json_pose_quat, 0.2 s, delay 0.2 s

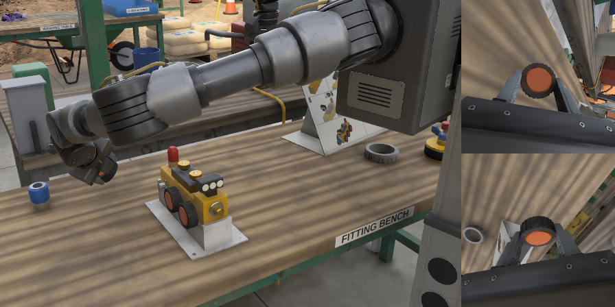R 499 -10 1098, 0 0 -100, 87 50 0, 55. L 597 467 906, 49 -56 -67, 11 -72 68, 54. Base. Camera -399 967 1448, 66 -62 -42, -69 -73 -1
{"right": {"position": [0.499, -0.010, 1.098], "rotation": [0.001, -0.500, -0.866, 0.002], "gripper": 0.055}, "left": {"position": [0.597, 0.467, 0.906], "rotation": [0.345, 0.902, 0.142, 0.219], "gripper": 0.054}, "base": [0.000, 0.000, 0.000]}

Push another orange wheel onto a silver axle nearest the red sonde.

{"right": {"gripper": 0.045}, "left": {"position": [0.515, 0.484, 0.902], "rotation": [0.487, 0.827, 0.264, 0.099], "gripper": 0.044}}
